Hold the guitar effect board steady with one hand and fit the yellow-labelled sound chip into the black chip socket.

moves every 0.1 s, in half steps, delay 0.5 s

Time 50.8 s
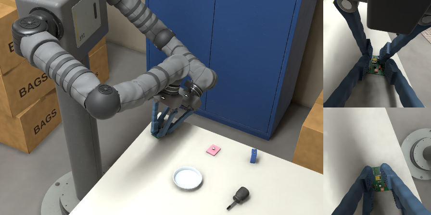C540 R497771534477594474425500566015e460695487 L501771540438536430425500566030e502750659

R497448497500500500525 L498500501
R496442495 L498488501
R493440492 L503474503e501500502
R491440489 L508452509
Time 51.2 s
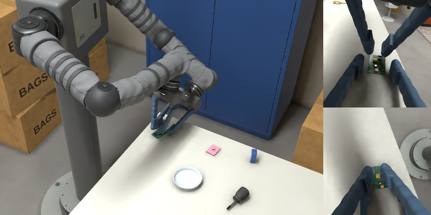C540 R497765534477594474425500566015e460692486 L501771540438536430425500566050e502750659

R490442488 L516436515
R487444485498500501500 L522430526
R484446482 L529432533
R482452479 L529446533
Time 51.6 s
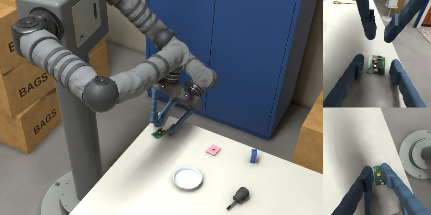C540 R496756533478594474425500566016e459686485 L501769540438536430425500566050e502750660

R483462480 L525460529
R488476486 L516478518
hold
hold
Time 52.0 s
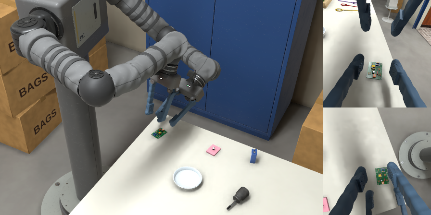C540 R494747531477594474425500566040e456679483 L504759544438536430425500566050e505747662

L500498500
hold
hold
hold
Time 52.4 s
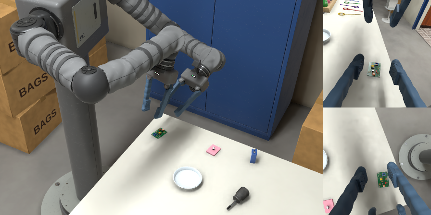C540 R492742528477594474425500566040e454675481 L507754548438536430425500566050e508745665

hold
hold
hold
hold
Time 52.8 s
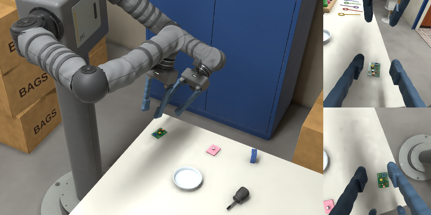C540 R492742528477594474425500566040e454675481 L507753548438536430425500566050e508744665

hold
hold
hold
hold
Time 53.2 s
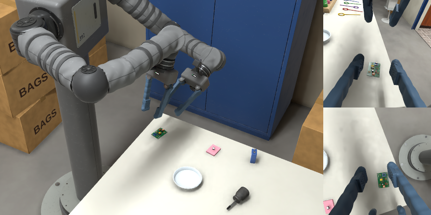C540 R492742528477594474425500566040e454675481 L507753548438536430425500566050e508744665

done
